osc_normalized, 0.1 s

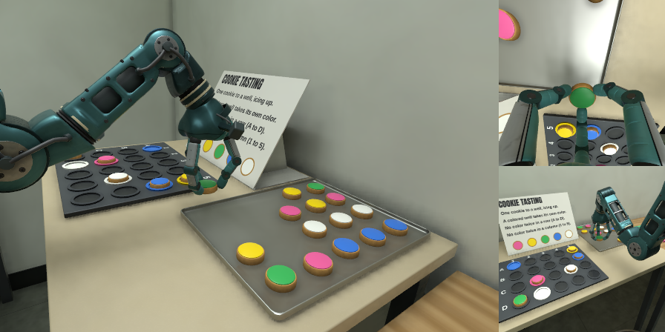R 459 -71 72, 1 -1 -100, -83 55 -1, 40, tips 0 -28 152, 25 14 152, -24 14 152. Base. Camera 140 -502 296, 67 66 -33, 72 -70 5

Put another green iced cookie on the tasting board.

[-0.065, 0.126, 0.002, 0.004, 0.005, 0.033, 0.66, 0.000, 0.000, 0.000, 0.000, 0.000, 0.000, 0.000, 0.000, 0.000, 0.000, 0.000, 0.000]
